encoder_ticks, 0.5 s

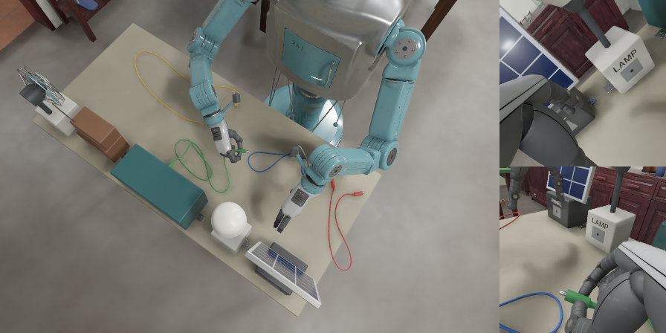R joints 48 22 -38 102 58 -69 30, 518 -12 826, -27 51 -82, 89 46 -1, 1, tips 18 34 106, 19 56 108, 7 45 63. L joints 53 22 -22 105 22 -99 26, 601 218 871, 0 0 -100, -100 0 0, 96, tips 15 12 123, 21 -106 124, 4 -106 125. Torso joints 203. Base. Camera 852 237 1841, -29 -18 -94, -57 82 1
2596,2302,1620,3212,2707,1262,2387,1,18,34,106,19,56,108,7,45,63,2648,2301,1801,3246,2298,924,2343,96,15,12,123,21,-106,124,4,-106,125,203,0,0,2048

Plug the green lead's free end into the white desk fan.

2444,2477,1786,3378,2598,1278,2618,0,19,46,100,21,44,100,7,45,63,2648,2301,1801,3246,2298,923,2343,96,15,12,123,21,-106,124,4,-106,125,203,0,0,2048
